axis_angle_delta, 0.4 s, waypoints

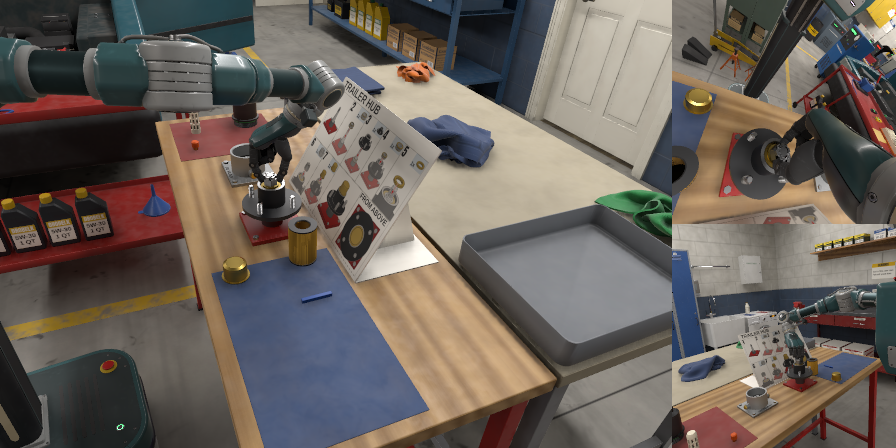R 557 -170 126, -1 0 -100, -88 48 0, 12, tips 13 27 124, 15 64 126, 6 45 63, -10 42 56, -22 42 51. Base. Camera 236 -1024 633, 41 71 -57, 88 -47 4

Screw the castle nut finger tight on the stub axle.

position: 0.1 0.0 0.1; rotation: 0.05 -0.04 -1.00 14.3; gripper: 1.2; thumb: 0.0 -0.1 0.0; index: 0.0 0.1 0.0; middle: 0.0 0.0 0.0; ring: -0.1 0.0 0.0; little: 0.0 0.0 0.1
